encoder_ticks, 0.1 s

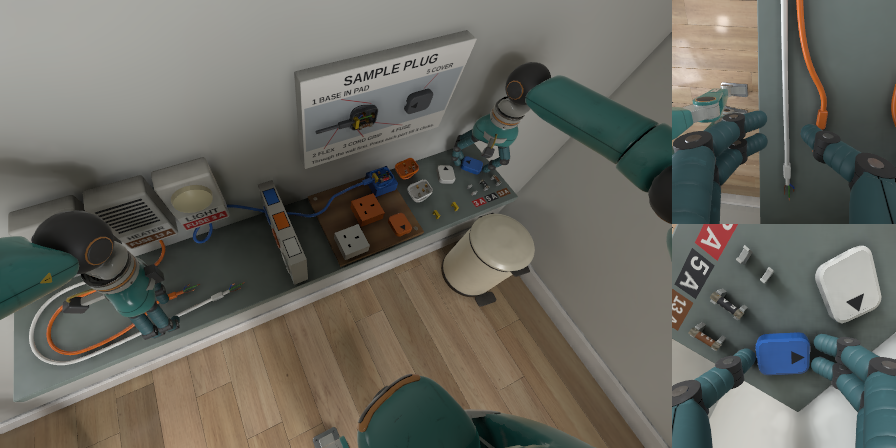R joints 71 61 -66 57 87 -79 -36, 567 -436 17, 4 -2 -100, 69 72 1, 52, tips 0 -35 146, 12 35 146, -12 33 146. L joints 110 69 -121 101 -68 58 43, 438 296 51, -9 -1 -100, 99 6 -9, 30, tips 0 24 146, 12 -23 147, -12 -23 147. Torso joints 483. Base. Camera 212 94 633, 43 -21 -88, -35 -93 5
2857,2742,1301,2697,3035,1150,1643,52,0,-35,146,12,35,146,-12,33,146,3296,2830,666,3196,1269,2713,2542,30,0,24,146,12,-23,147,-12,-23,147,483,0,0,2048

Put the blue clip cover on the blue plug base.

2856,2742,1301,2697,3035,1152,1643,32,0,-20,142,12,23,145,-12,24,145,3298,2831,666,3197,1268,2714,2543,30,0,24,146,12,-23,147,-12,-23,147,483,0,0,2048
